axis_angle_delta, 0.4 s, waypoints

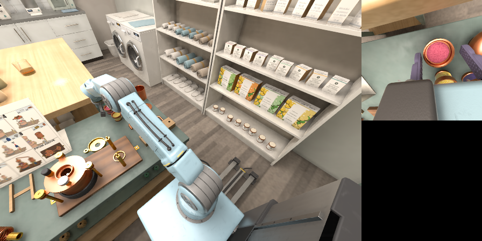R 790 105 53, 35 1 -94, 1 -100 0, 69. Base. Camera 0 134 643, 51 -43 -75, -65 -76 0

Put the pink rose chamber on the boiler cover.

position: 0.1 -0.3 -1.3; rotation: 0.08 0.09 -0.99 0.6
